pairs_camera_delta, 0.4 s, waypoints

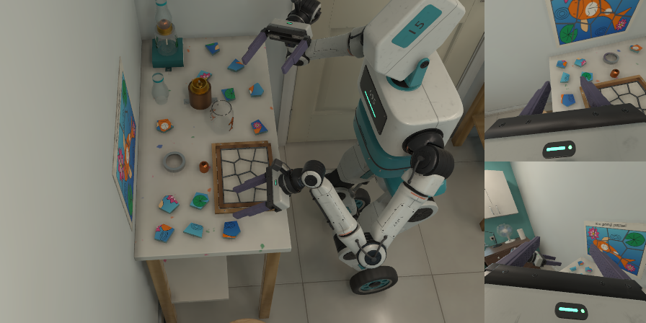R 66 -282 1609, -53 74 -41, -80 -28 53, 128. L -12 121 1657, -80 34 50, 0 -83 56, 77. Base. Camera 2433, 2 -54 -84

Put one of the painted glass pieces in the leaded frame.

R: position x=+0 y=+0 z=+0 rotation rx=+0.0 ry=-0.1 rz=+0.0 | L: position x=-18 y=+74 z=+98 rotation rx=+1.2 ry=+0.8 rz=-9.9 | base forward=+0 left=+0 turn_left=+0.0
